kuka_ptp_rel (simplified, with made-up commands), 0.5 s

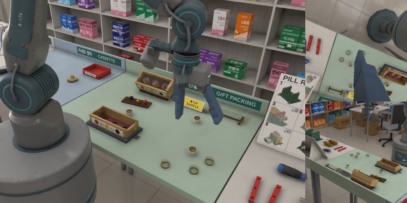R joints 73 9 114 0 57 -73, 156 -423 1175, 0 0 -100, 0 100 0, 90. Torso joints 274. Base. Camera -410 -631 1574, 76 40 -52, 47 -88 2

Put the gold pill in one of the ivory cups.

PTP_REL {A1 -0.01, A2 0.17, A3 0.04, A4 0.00, A5 -0.21, A6 0.02}
SET_torso({t1 -38.9})
